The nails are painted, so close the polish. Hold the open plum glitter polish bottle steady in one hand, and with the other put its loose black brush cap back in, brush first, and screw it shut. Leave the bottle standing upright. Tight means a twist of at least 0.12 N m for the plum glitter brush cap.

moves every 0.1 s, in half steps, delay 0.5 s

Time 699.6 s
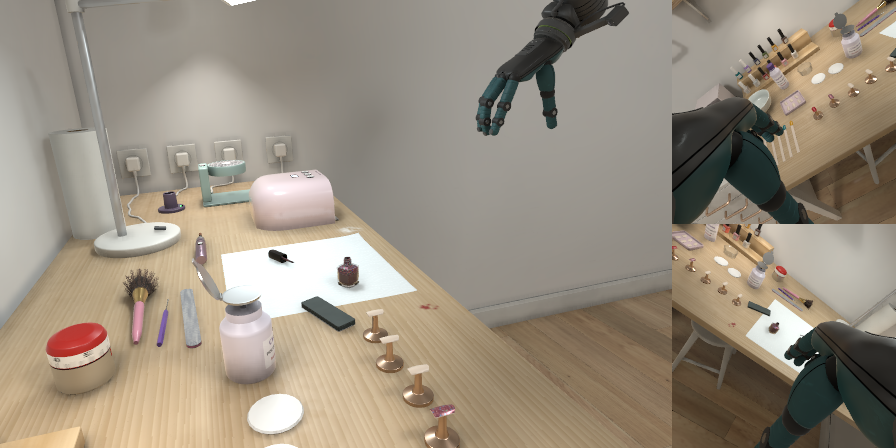C518 R578526449500600500404500471096t515488623i521606624m504606625r487607622e646403479 L588525322500600500596500530096t515512623i521394624m504394625r487393622e669461259

hold
Rm500498500
Ri498500500m500481499r500489501
Ri496500500m500456485r500458494
Ri495500500m502446462r502437467
Rm502461457r503451448
Ri498500500m502484470r502480459
Rr501497481
Rm500499494r500499493
Rm500500496r500500495
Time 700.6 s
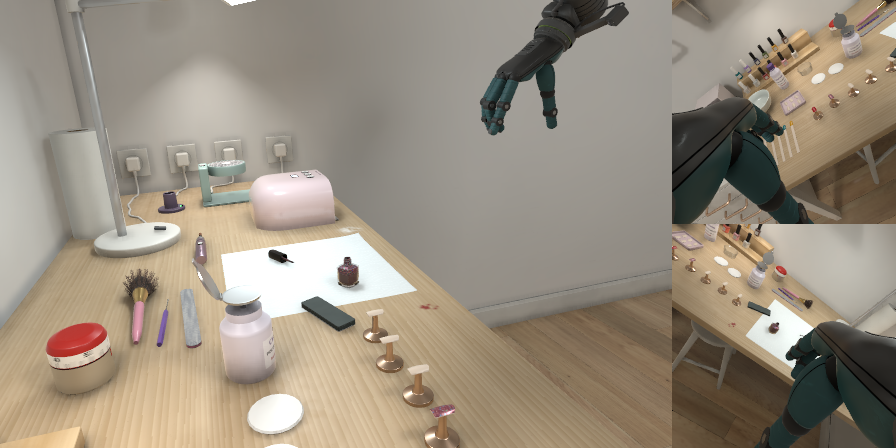C518 R577526449500600500404500471085t515488623i518605624m504570616r487575619e646403479 L588525322500600500596500530096t515512623i521394624m504394625r487393622e669461259

hold
Rr500501498 Li501500500r500511501
Li502500500m501500500r500542494
Li502500500m502500500r502563467
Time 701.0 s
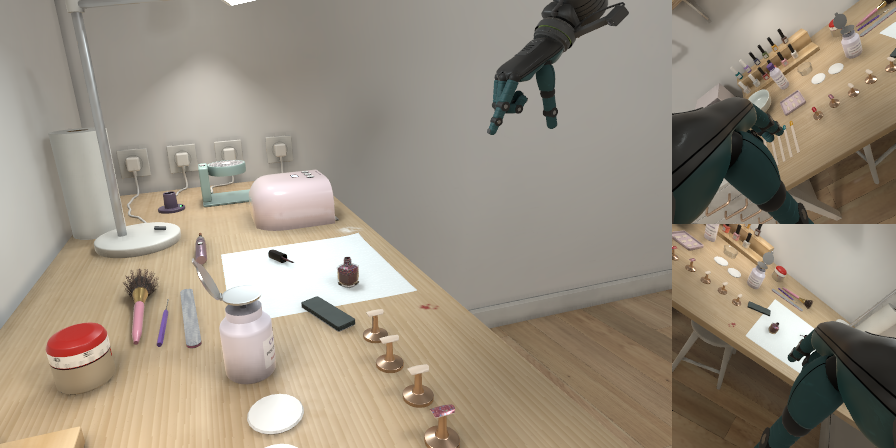C518 R577526449500600500404500471072t515488623i515605624m506544578r490540571e646403479 L588525322500600500596500530096t515512623i521394624m504394625r487393622e669461259

Lr503549448
Lr502521457
Lr501502478
Lr500500492
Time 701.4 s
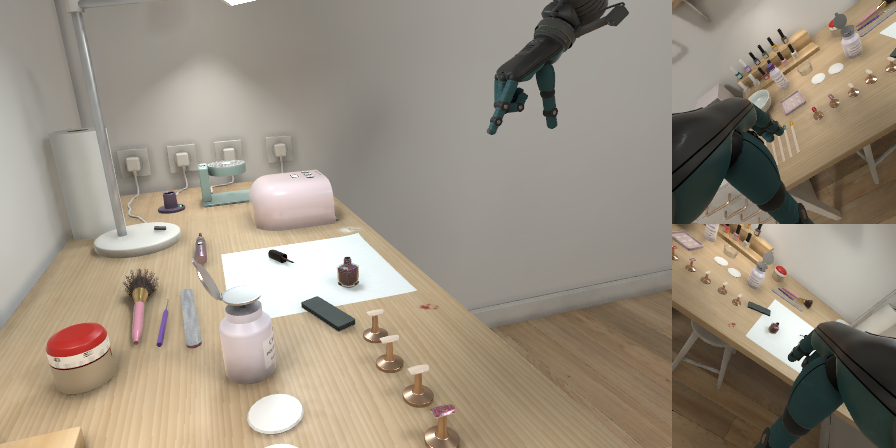C518 R578526449500600500404500471072t515488623i515606624m506544575r490540566e646403479 L588525322500600500596500530096t515512623i522395624m504394625r487402622e669461259

Lr500500497
B500498501
B500491504
B500482508
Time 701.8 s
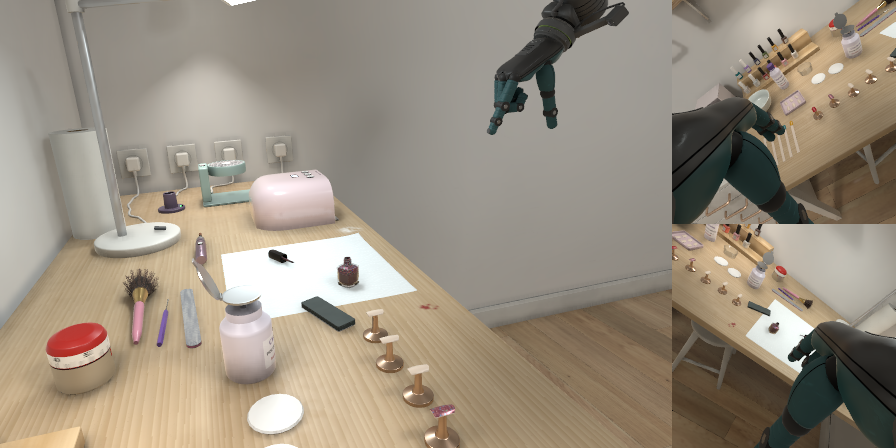C518 R578526449500600500404500471072t515488623i515606624m506544575r490540566e646403479 L588525322500600500596500530096t515512623i523394624m506394625r490460571e669461259

B499472512
B499463516
B498455519
B497447523
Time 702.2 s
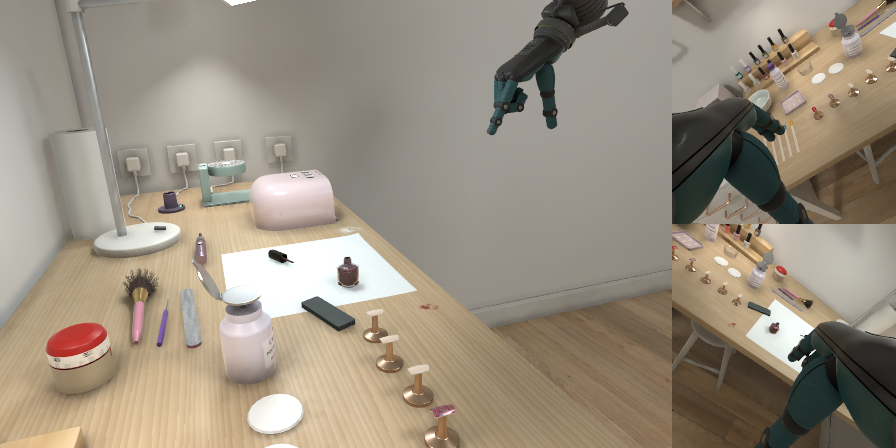C518 R577526449500600500404500471072t515488623i515606624m506544575r490540566e646403480 L588525322500600500595500530096t515512623i523394624m506394625r490460566e669461259

B496441526
B495436528
B493433529
B492430531
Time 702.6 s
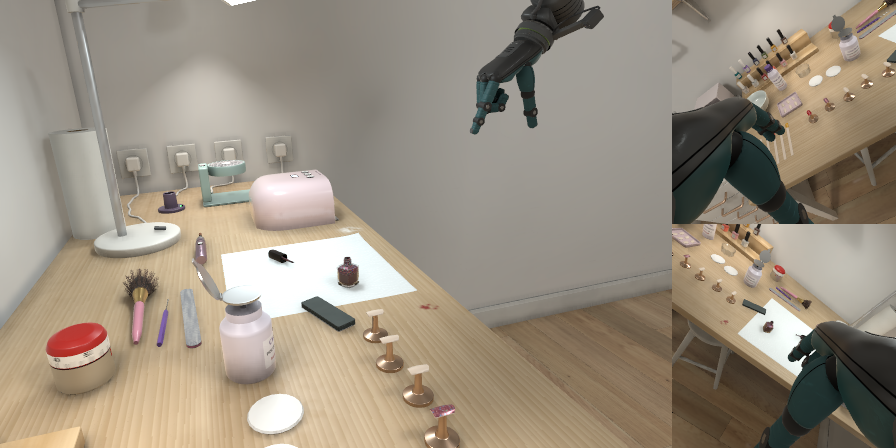C518 R570526456500600500405500467072t515488623i515606624m506544575r490540566e639403488 L585525329500600500594500533096t515512623i523394624m506394625r490460566e669461268

B490428532
B488428533
B486430532
B486432531
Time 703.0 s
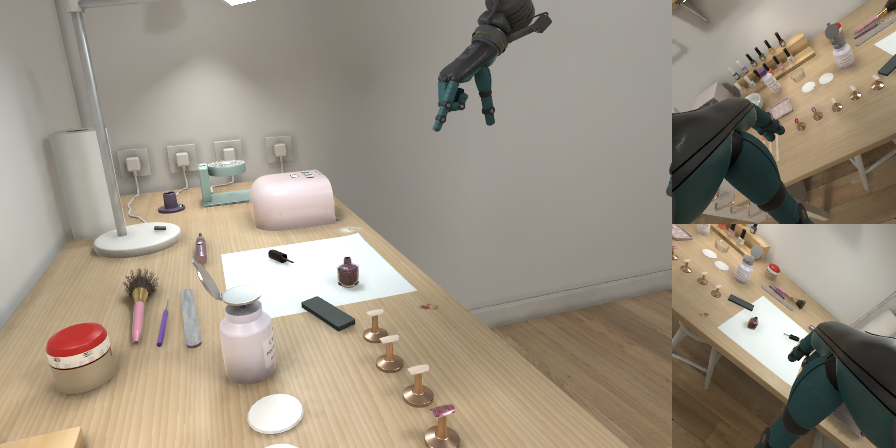C518 R556526470500600500408500461072t515488623i515606624m506544575r490540566e623403506 L581525345500600500592500540096t515512623i523394624m506394625r490460566e669461289

B485436529
B484440528
B484446526
B486452523
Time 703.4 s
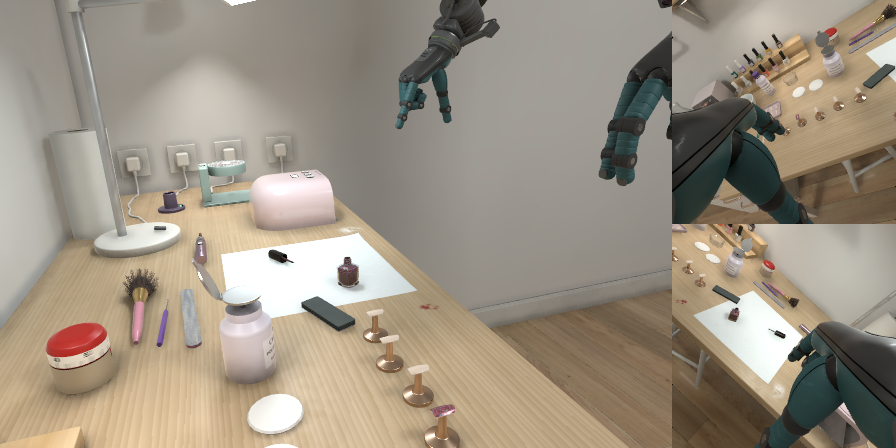C518 R541526486500600500412500452072t515488623i515606624m506544575r490540566e604403527 L577525364500600500587500548096t515512623i523394624m506394625r490460566e669461316

B487460519
B489467516
B491475512
B494483508
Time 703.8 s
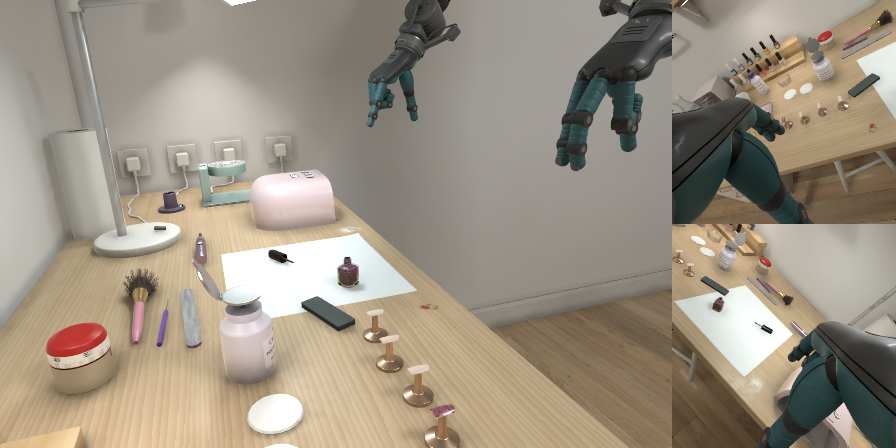C518 R528526500500600500416500445072t515488623i515606624m506544575r490540566e586403547 L574525381500600500583500556096t515512623i523394624m506394625r490460566e669461342

B497492504
hold
hold
hold
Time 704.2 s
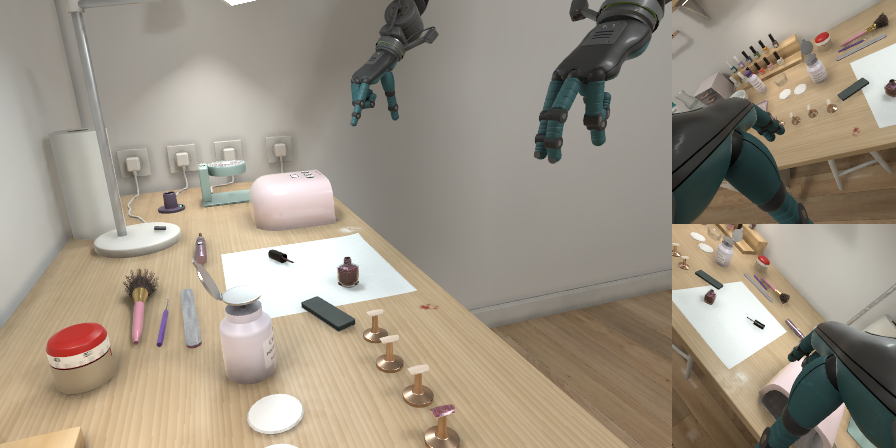C518 R520526508500600500420500441072t515488623i515606624m506544575r490540566e575403559 L572525392500600500580500560096t515512623i523394624m506394625r490460566e669461359

hold
hold
hold
hold
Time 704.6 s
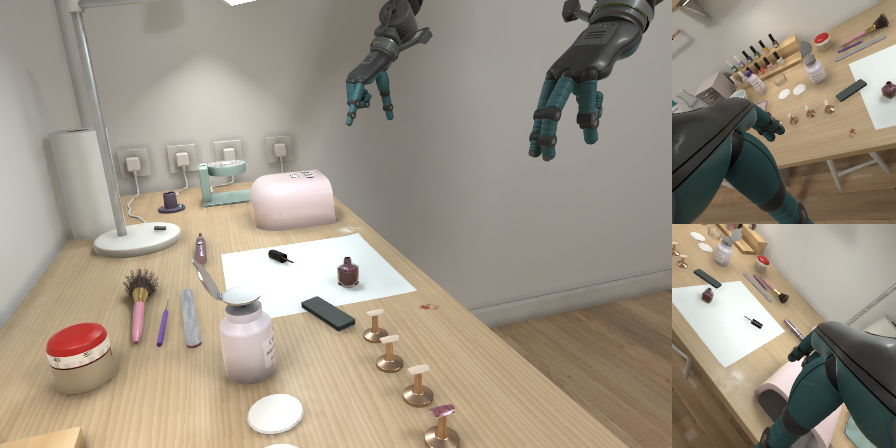C518 R518526510500600500420500440072t515488623i515606624m506544575r490540566e571403562 L572525394500600500579500561096t515512623i523394624m506394625r490460566e669461364

hold
Re493494495 Le501506498
L500498500
Re483486488 Le500510496
R500498500e480482485 Le500512496
Re479484484 Le500516496
Re482486486 Le498516495
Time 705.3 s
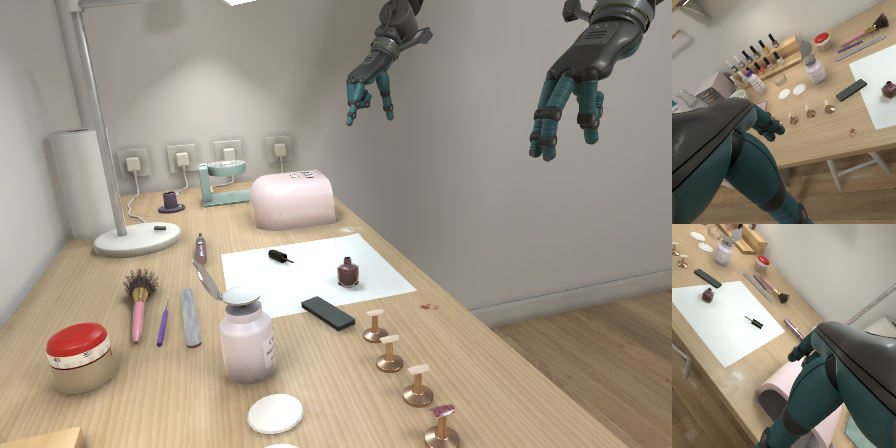C518 R518526510500600500420500440072t515488623i515606624m506544575r490540566e572403562 L571525394500600500579500561096t515512623i523394624m506394625r490460566e669461363

Re484488487 Le499520493
Re489488486 Le499522493
Re490490487 Le499524493
R500498500e492490488 Le499524493
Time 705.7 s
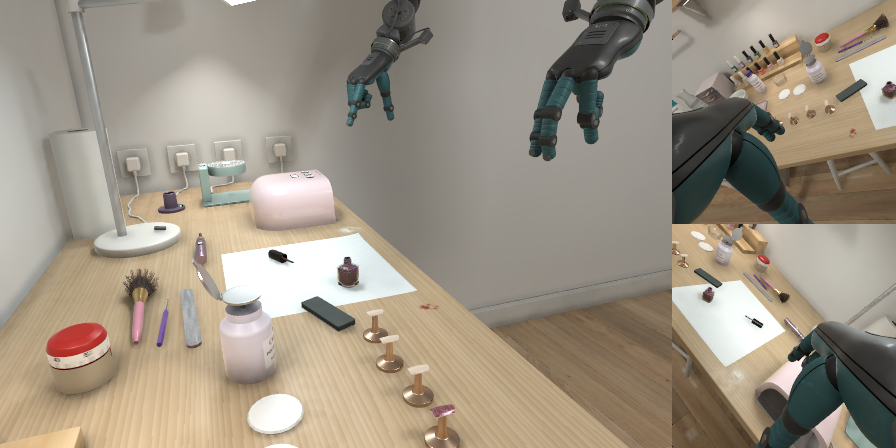C518 R518526510500600500420500440072t515488623i515606624m506544575r490540566e569401560 L571525394500600500579500561096t515512623i523394624m506394625r490460566e669463363

Re494492489 Le497526492
Re496492489 Le497528492
R501500503e498494488 Le497530492
Re500494489 Le496532494
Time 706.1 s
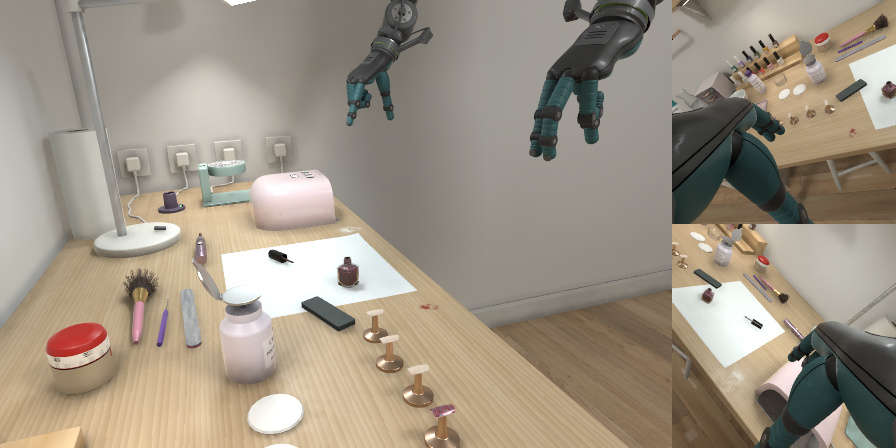C518 R518526510500600500420500440072t515488623i515606624m506544575r490540566e566399557 L572525394500600500579500561096t515512623i523394624m506394625r490460566e669467362

Re502496490 Le494532493
Re504498491 Le494534493
Re508500492 Le492534492
Re511502494 Le492534492
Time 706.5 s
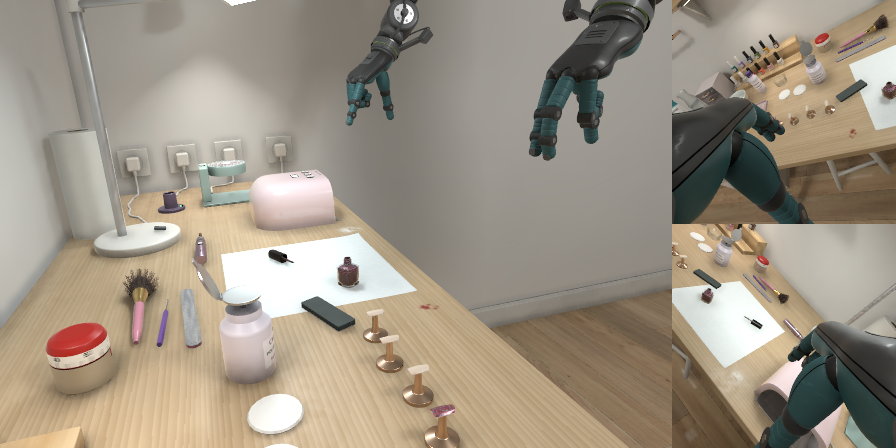C518 R518526509500600500420500440072t515488623i515606624m506544575r490540566e564397555 L571525394500600500579500561096t515512623i523394624m506394625r490460566e669473360

Re513502495 L502500501e492534492
Re515504496 Le492534494
Re517504496 Le491534496
Re520506500 Le489534495
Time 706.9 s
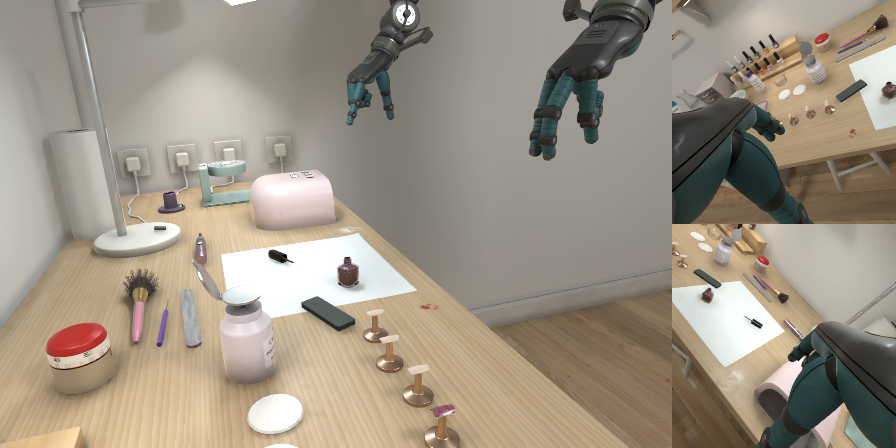C518 R518526510500600500420500440072t515488623i515606624m506544575r490540566e564396553 L571525394500600500579500561096t515512623i523394624m506394625r490460566e668479359

Re522508501 Le489534495
Re523510501 Le489534495
R500500500e525512502 Le488534497
Re528514506 Le486534496
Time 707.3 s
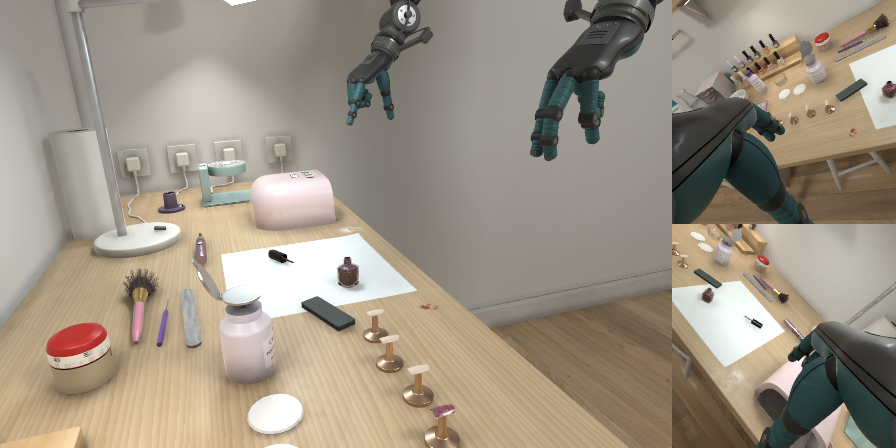C518 R518526510500600500420500440072t515488623i515606624m506544575r490540566e567397552 L572525394500600500579500561096t515512623i523394624m506394625r490460566e666486357

Re532516507 Le486534496
Re533520510 Le485534495
R500500500e535522511 Le484534497
Re536524511 L500500500e484534497
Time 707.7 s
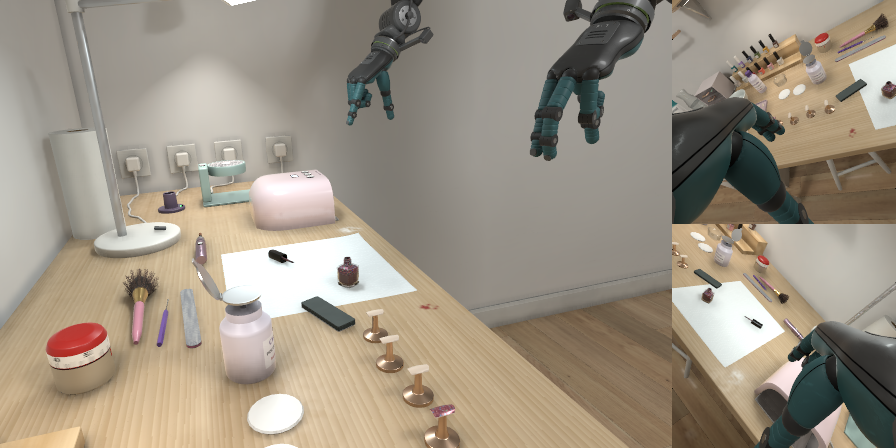C518 R518525510500600500420500440072t515488623i515606624m506544575r490540566e571399551 L571525394500600500579500561096t515512623i523394624m506394625r490460566e664494356

Re537528514 Le483534499
Re537530514 Le486532498
R500500500e536530513 Le483530499
Re536532513 Le483530499
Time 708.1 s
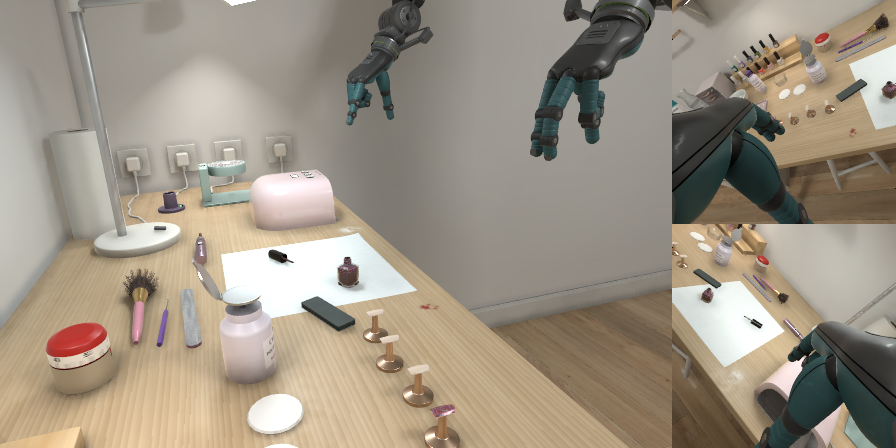C518 R518526510500600500420500439072t515488623i515606624m506544575r490540566e577402553 L571524394500600500579500561096t515512623i523394624m506394625r490460566e661501356

Re536534513 L500500500e483530499
Re534534513 Le483528499
R500500500500502500500e533534510 Le483526499
R500502500e531536509 Le482528501
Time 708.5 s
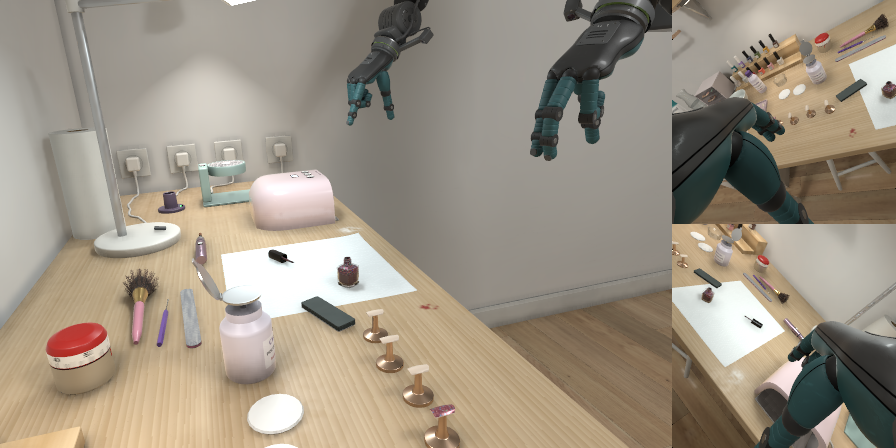C518 R518525510500600500420500440072t515488623i515606624m506544575r490540566e585407555 L571525394500600500579500561096t515512623i523394624m506394625r490460566e658507355

Re531538509 Le482528501
Re531538509 Le480526500
Re529540508 Le480526500
Re527538507 Le482524501
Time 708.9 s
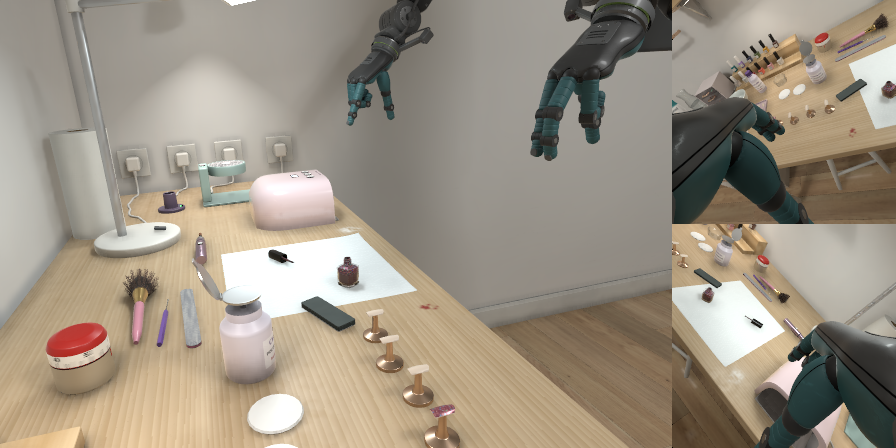C518 R518525510500600500420500439072t515488623i515606624m506544575r490540566e592414558 L571524394500600500579500561096t515512623i523394624m506394625r490460566e655513355

Re522532505 L502502501e483512493
Re518528504 Le486496483
R500502500e514524504 Le488488477
Re512522503 Le489488480
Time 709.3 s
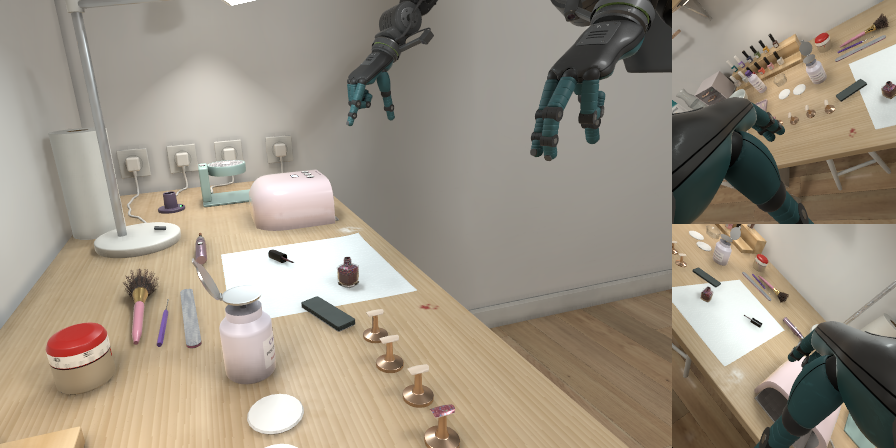C518 R518526510500600500420500440072t515488623i515606624m506544575r490540566e598421559 L571524394500600500579500561096t515512623i523394624m506394625r490460566e651519355

R499502502e510520502 Le492490483
Re508518501 Le493492486
Re508514501 Le494494489
L500502500
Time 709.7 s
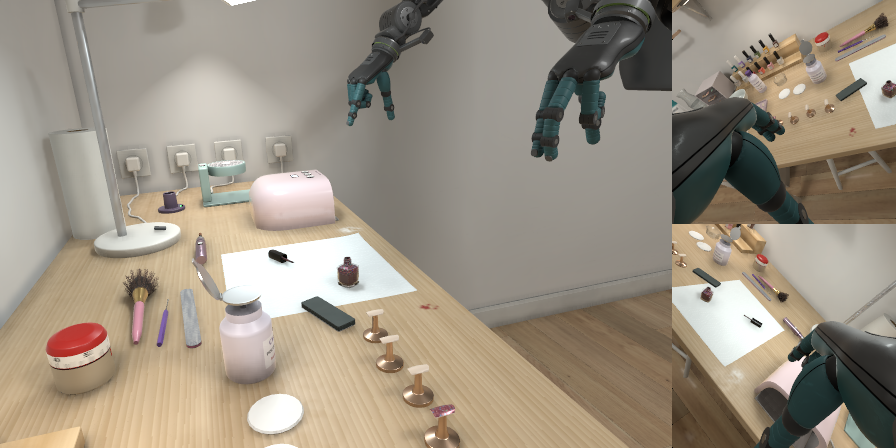C518 R518526510500600500420500440072t515488623i515606624m506544575r490540566e603428561 L572525394500600500579500561096t515512623i523394624m506394625r490460566e647521354

Re504510500 Le496498494
hold
hold
hold
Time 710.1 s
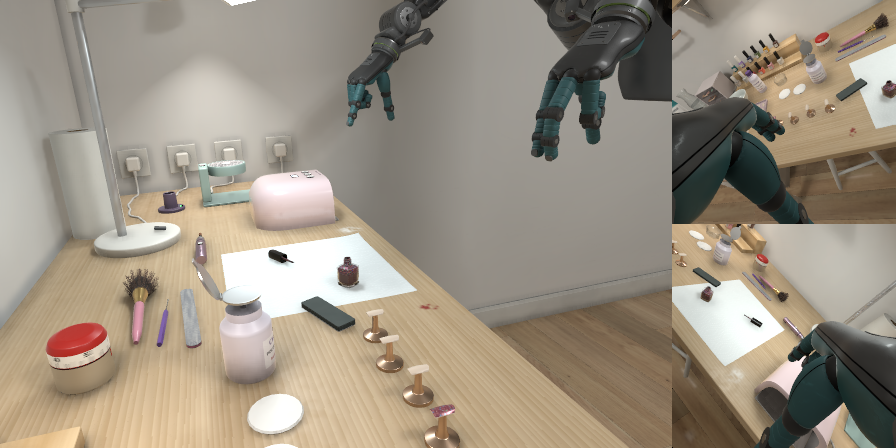C518 R518526510500600500420500440072t515488623i515606624m506544575r490540566e606432561 L572525394500600500579500561096t515512623i523394624m506394625r490460566e646519350

hold
hold
R499502497
R495502491497498501500
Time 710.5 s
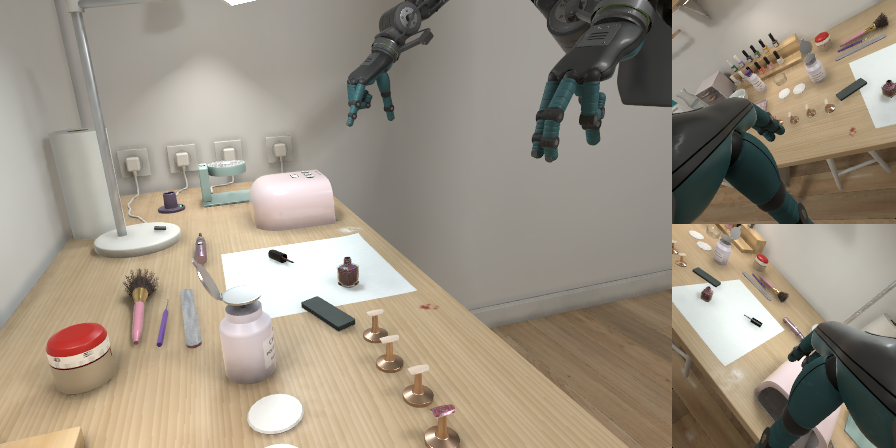C518 R518526510500600500420500440072t515488623i515606624m506544575r490540566e607434561 L572525394500600500579500561096t515512623i523394624m506394625r490460566e645519349

R486502481494494504500
R479502469490490509500e480522511
R472502455486488511500e470526509
R466502444483488514500e463534510
R459502434479486517500e455544513
R452502429478486521500e448552514
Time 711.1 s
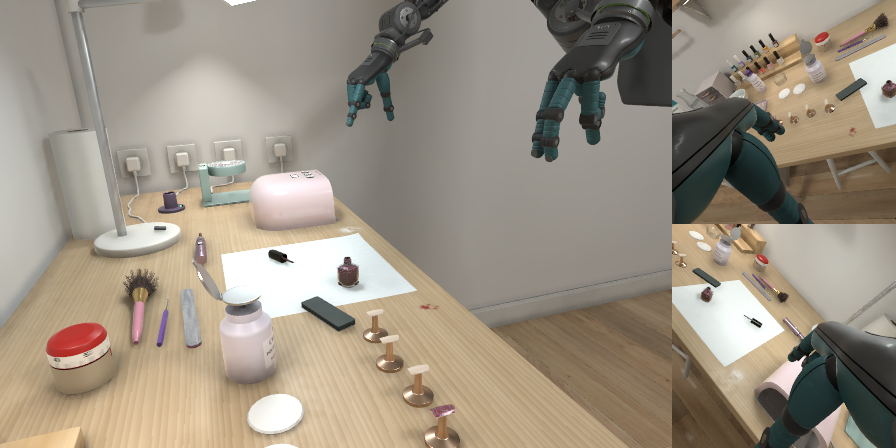C518 R518526509500600500420500440072t515488623i515606624m506544575r490540566e606434561 L572525394500600500579500561096t515512623i523394624m506394625r490460566e645519349

R447500422476488525500e444560513
R444498419474492526500e441568509
R442498418474494526500e439576504
R439498419475498526500
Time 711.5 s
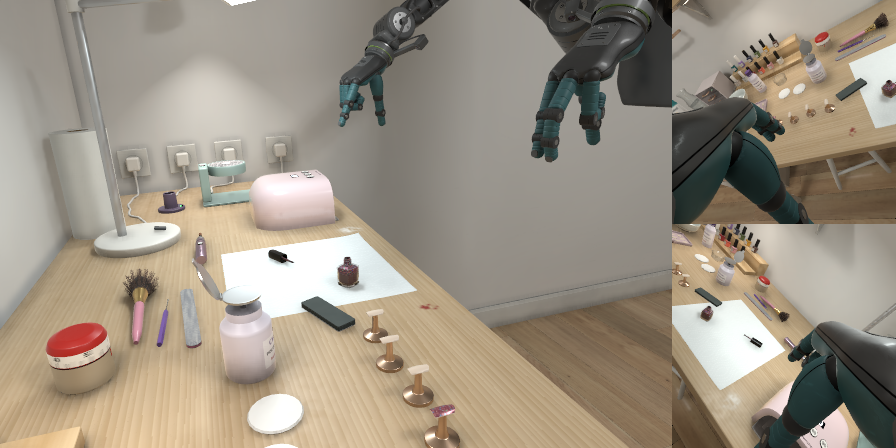C518 R512526500493599490426488434072t515488623i515606624m506544575r490540566e601440563 L572525394500600500579500561096t515512623i523394624m506394625r490460566e645519349

R438500423475504526500
R438504427477510523500e443592491
R440512432480514520500e444596482
R444520439487516516500e448596475
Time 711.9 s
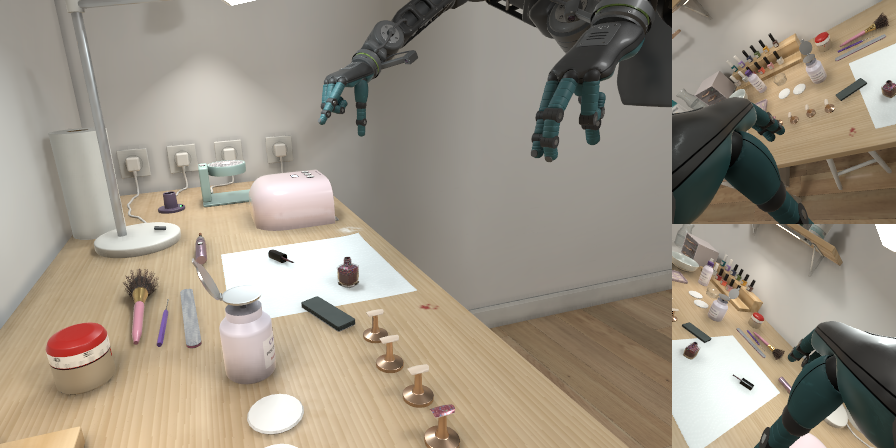C518 R501526484479594473435466432072t515488623i515606624m506544575r490540566e589452566 L572525394500600500579500561096t515512623i523394624m506394625r490460566e645519349

R449526441490518513500
R456534446493520506500
R464544452496520500500
R472548455499520497500
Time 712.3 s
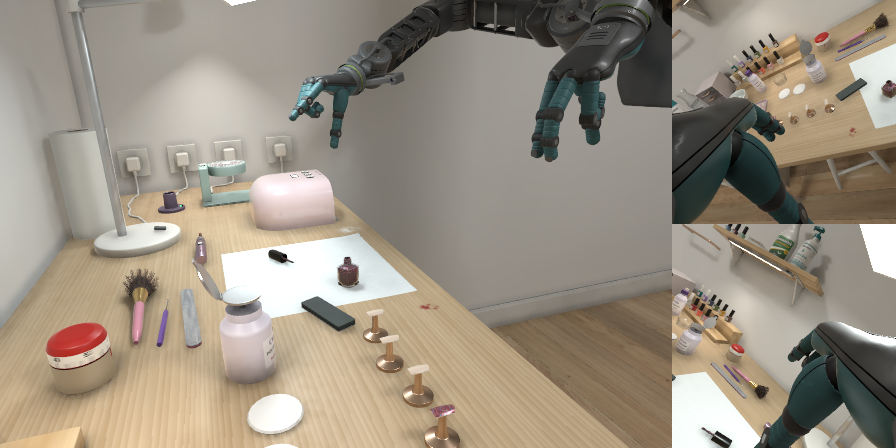C518 R488526467463583458442444441072t515488623i515606624m506544575r490540566e577469565 L572525394500600500579500561096t515512623i523394624m506394625r490460566e645519349

R479552458503518493500e477578457
R489554460504514491500e483572458
R495554465505512489500e487562459
R500548470507508490500e490550463
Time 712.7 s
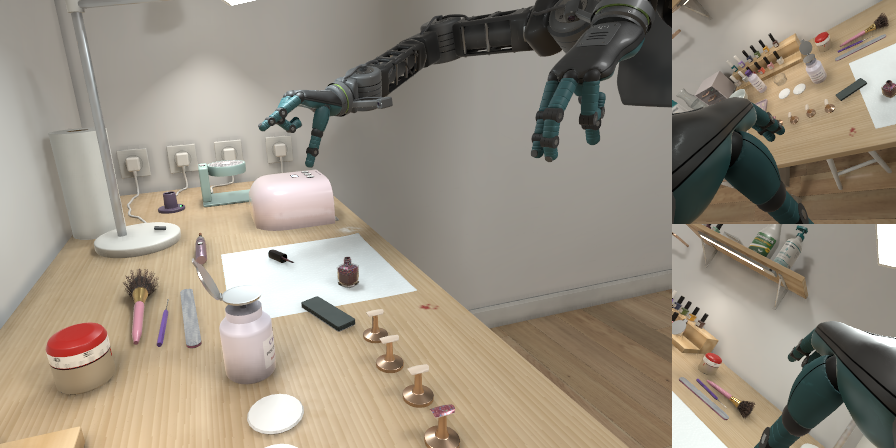C518 R477531456451576457440435454072t515488623i515606624m506544575r490540566e567488558 L572525394500600500579500561096t515512623i523394624m506394625r490460566e645519349

R503540473507506490500e494542469
R505532478506504492500e496534474
R505524483503502493500
R504514491502502496500
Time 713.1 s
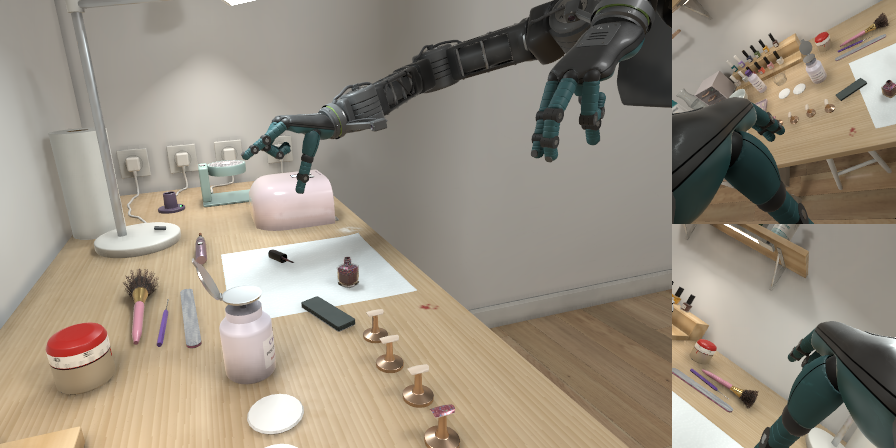C518 R472542447450579464431439461072t515488623i515606624m506544575r490540566e562504550 L572525394500600500579500561096t515512623i523394624m506394625r490460566e645519349

hold
R500502500
hold
R500500500
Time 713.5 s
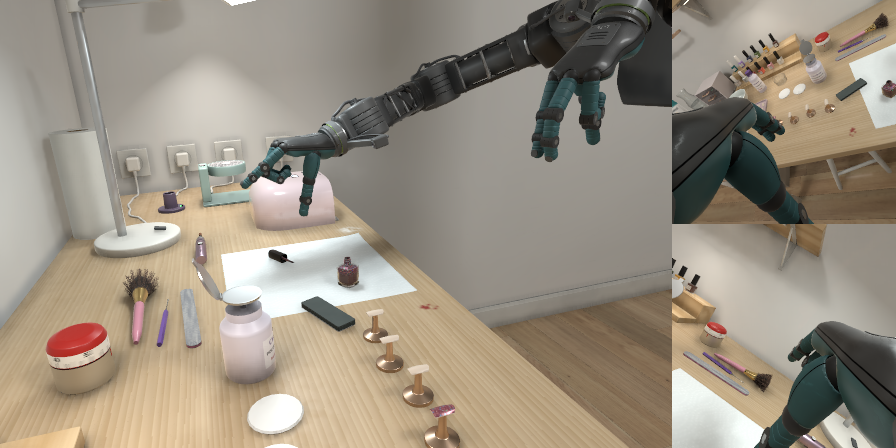C518 R473551441455584469425446462072t515488623i515606624m506544575r490540566e560513543 L572525394500600500579500561096t515512623i523394624m506394625r490460566e645519349

hold
hold
R497502501502498496500t500510502i500490502 L488506503503500503500t500490501i500514501m500511500e501490492
R496504505501496492500t500512502i500489502 L475516507509498508500t500488501i500515501m500512500e504484486
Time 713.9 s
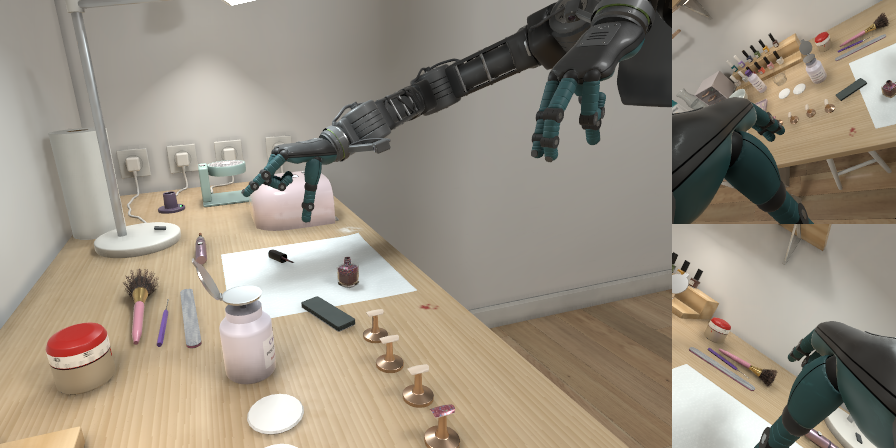C518 R473553440456585470424447462072t515488623i515606624m506544575r490540566e560515542 L572525394500600500579500561096t515512623i523394624m506394625r490460566e645519349

R494506508500492485500t500514501i500487501 L456526511516498513500t500486501i500512500m500512500e508484482
R493510512500490480500t500510500i500489500 L443536515522496520500t500488500i501511500m500512500e510502491
R490510513500490480500t500508499i500490499 L435540520525496524500t500488500i501511500m500512500e511524505
R492510514501490478500t500509499i500490499 L432544521526496525500t500490500i500505500m500511500e511540516
R492512514501488478500t500510500i500488500 L432542521528496525500t500496500i500504500m500505500e509542519
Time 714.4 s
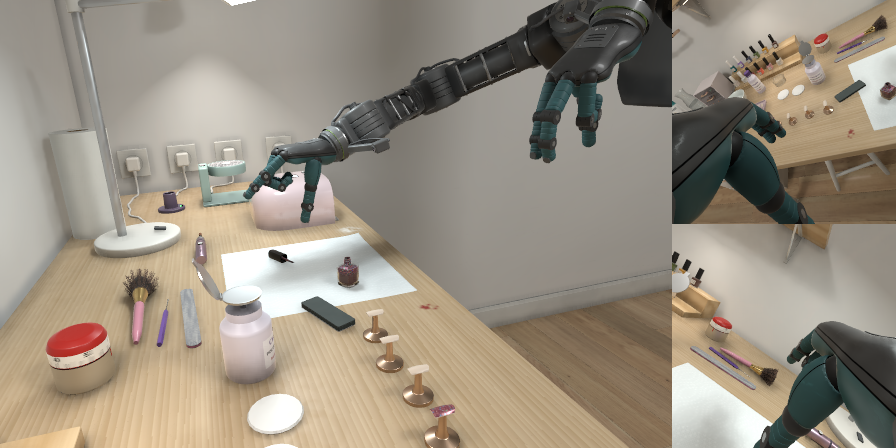C518 R473553440458586470423449461063t515493624i515599625m506544575r490540566e560514542 L570526394499600501579500561089t515506624i523404626m506400625r490460566e645518348

R490510513501488478500t500511500i500495500 L430542520528496525500t500497500m500503500
R490512513501490478500t500508500i500495500 L430544520526496525500t500491499i499506499m500504499r500499499
R493510512501490478500t500502500i500497500 L430544520526494525500t500498500i500501500m501501500
R493512512501488478500t500502500 L432544521528494525500i500499500
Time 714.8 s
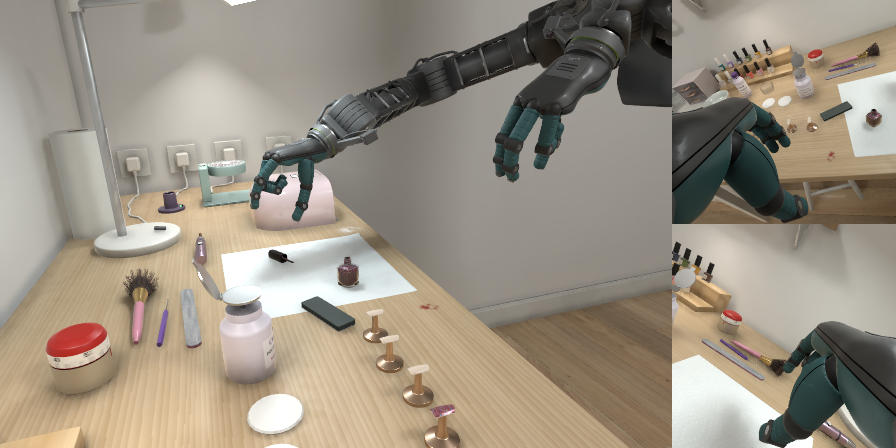C518 R472555442471590468420458456042t515507625i515584625m506544575r490540566e558510542 L558533398485598516577502563058t515491624i524418625m506416625r490460566e646518347

R491510511501488478500t500509499i500491499m500500499r500500499 L432544521528496525500
R491510511501488478500t500502500i500499500m501500500r500500501 L430546520526496525500
R492510509501490478500t501512498i501488498m500500499r500500499 L430546522526494525500e496530544
R491512511501490478500t500497500i500503500m500500501r500500501 L430546522526494525500
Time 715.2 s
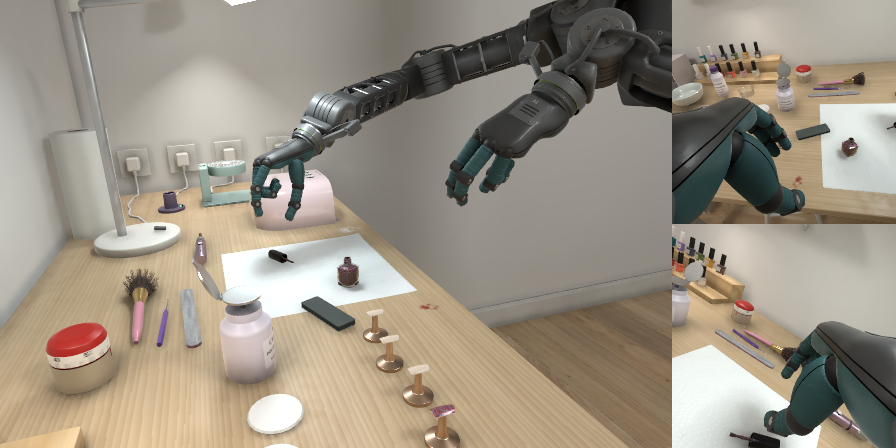C518 R471557445487593467419471450026t515519624i515576625m506544575r490540566e556506541 L543541403469589533575502566046t515483624i523423625m506422625r490460566e648526351

R491512511501488478500 L430546522526494525500
R491512511500488480500t499493501i499507501 L430546520526494525500e483520558
R491510511500490480500 L434544521525494524500e477504549
R492508508500492485500 L449534517520496520500e476494535
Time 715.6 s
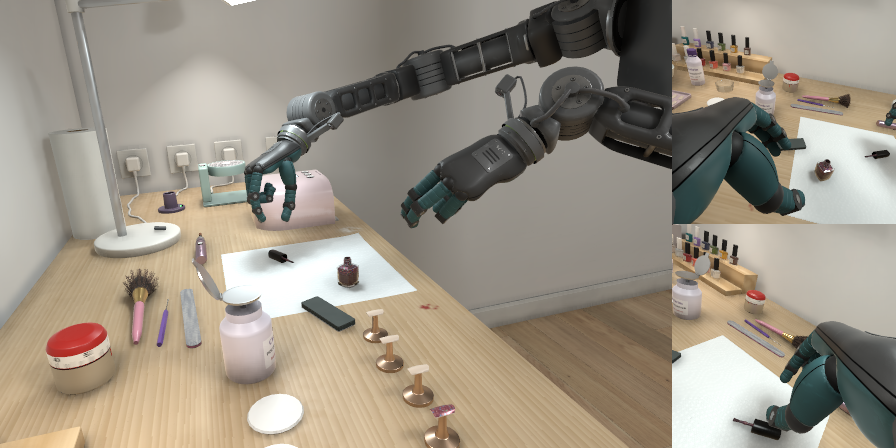C518 R470560447504594467420483443019t515523624i516570625m507544574r490540566e554506538 L528550407454575548573502569049t515485624i524421625m507421625r490459565e648534359

R496506505500494489500 L465524511513498515500e480492526
L481512505508498508500e489496515
R499502502501500498500
hold
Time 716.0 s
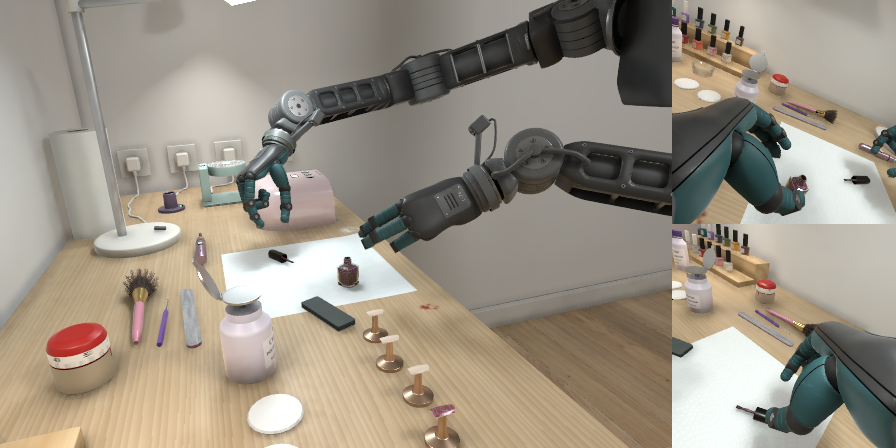C518 R469562450521592468423495437022t515521624i515573625m506544575r490540567e552508531 L514559412441556558570501571049t515485624i524421625m507421625r490459565e645539370

hold
R501514498t500502500 L496514505t500497500i500504500m500504500e495496507
R501530498t501510499i501492499m500500499r500500499 L492528509500498500500t501489499i500505500m499505499e488492512
R502546496500498500500t500502500i500498500 L485540513501496498500t500497500i500503500m500503500e483490523
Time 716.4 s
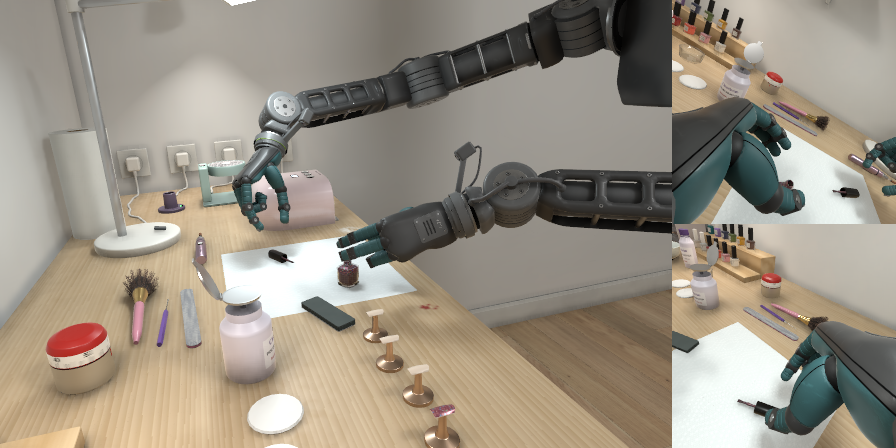C518 R468563451528591468425500434023t515520624i515573625m506544575r490540567e550509526 L507563414435546561569500573049t515485624i524421625m507421625r490459565e641537375

R500550496t501511498i501490498m500500498r500500498 L484546513501494498500t501485497i499508499m500508498r500500499e481492533
R500548496t499497500i499502500m500500501r500500501 L486542511t499503500i500499500m500500501r500501501e482492531
R501540498i499503501m500500501r500500501 L492536509498498499500i500498500e485490524
R500530500500500500500 L493526506m500496501r500500501e488492517
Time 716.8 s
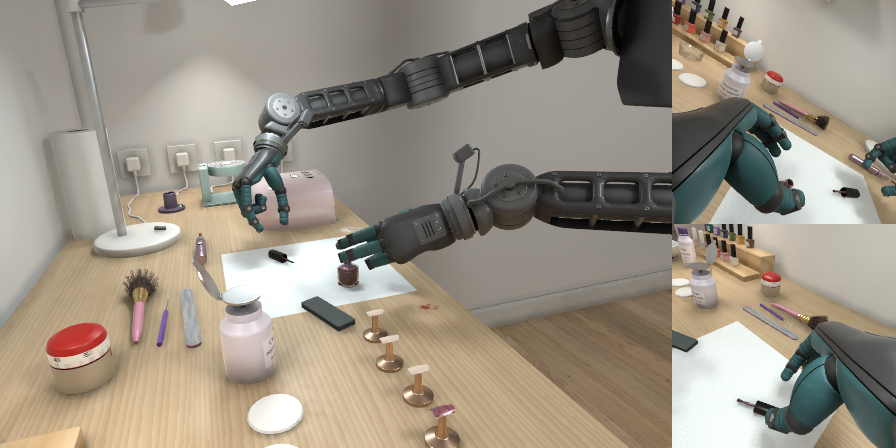C518 R468565451528591468425500434022t515521624i515573625m506544575r490540567e550510526 L506564415435546561569500573046t515484624i524423625m507423625r490459565e641537376

R501520498 L496518505e491494511
L497510501e496496505
R500502500
hold
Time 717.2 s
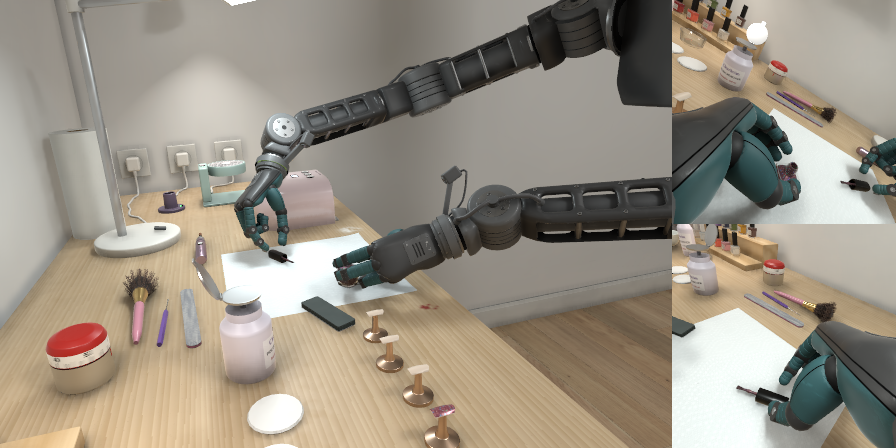C518 R468574450528591469425500434014t515527624i516568625m506543574r490540566e550514522 L503573417434546559567500575034t515476623i523427625m506427625r490460566e637535381

hold
Rt500506501i500494500 Lt500494500i500505500m500506500
R497502501t500510501 L501500498502498501500t500488500i500511500m500512500e498496495
Rt500505500i500493500 Li500511500m500511500e498496495
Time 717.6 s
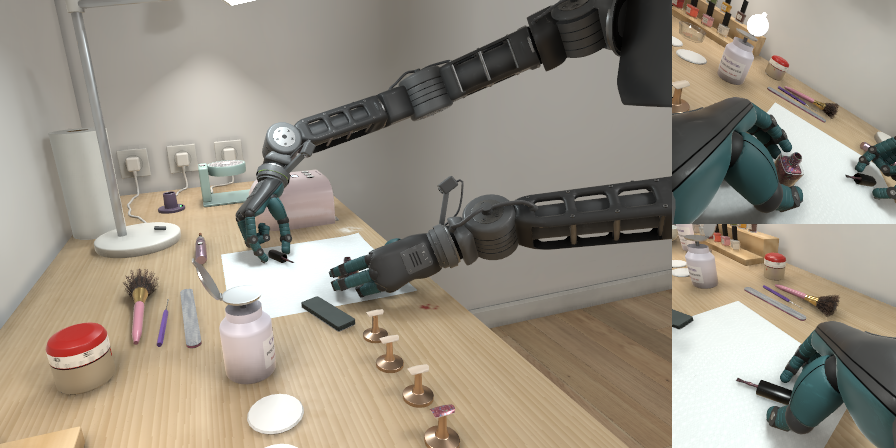C518 R468578450528591469425500433019t515523624i515571626m506544574r490540566e550515520 L503576418434546559566500575042t515481624i523425625m506424625r490460566e635534384

R500502500t500503499 Lt501491498i500504499m500505498r500500499
R503502499500498500500t501517494i503482494m500500498r500500498 Lt503476492i499509497m499510495r500500497
Rt503530488i506471487m500500497r500500497 Lt505462482i498517493m499517491
Rt503529487i505472486m500500497r500500497 L500502500t505461481i497520493m499520491r500500497
Rt502521492i504481492m500500497r500500497 Lt505461481i497521492m499521490r500500497
